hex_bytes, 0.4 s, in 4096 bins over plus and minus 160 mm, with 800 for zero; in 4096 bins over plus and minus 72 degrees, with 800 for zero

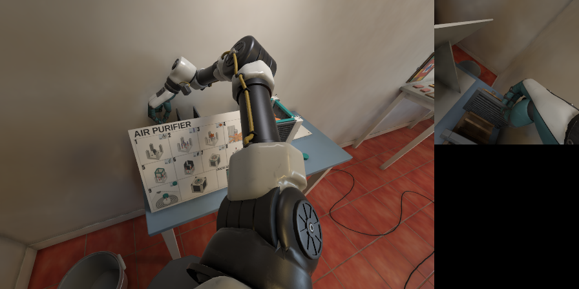R -192 441 569, 0 100 0, -92 0 -39, 2, tips 16 41 122, 22 58 123, 4 58 122, -10 40 66, -22 39 60. Base. Head -64 42. Camera 610, 6 70 71, 100 -9 0

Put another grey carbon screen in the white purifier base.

7FE8097AC800800800FE9800800800800800800800800800800800800800800800800800800800800
